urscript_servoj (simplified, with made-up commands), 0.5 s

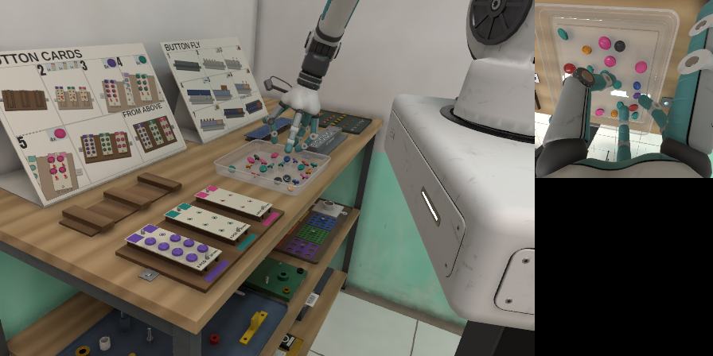R joints 71 55 83 21 45 72, 318 -560 65, 23 9 -97, -90 -36 -25, 49, tips 0 -32 147, 113 -37 129, 19 26 147, -19 27 147, -111 -36 131. Torso joints 780. Base. Camera 264 410 393, 9 -91 -41, -99 -13 8
servoj([1.2404, 0.9535, 1.4408, 0.3608, 0.7853, 1.2638])
rq_move(176)
set_thumb([0.000, -0.032, 0.147])
set_index([0.113, -0.037, 0.129])
set_middle([0.019, 0.026, 0.147])
set_ring([-0.019, 0.027, 0.147])
set_little([-0.111, -0.036, 0.131])
set_torso([0.780])
set_base([0.000, 0.000, 0.0000])

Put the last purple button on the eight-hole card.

servoj([1.2252, 0.9772, 1.3803, 0.2640, 0.8885, 0.9825])
set_index([0.113, -0.036, 0.129])
set_middle([0.018, 0.026, 0.147])
set_little([-0.113, -0.037, 0.129])
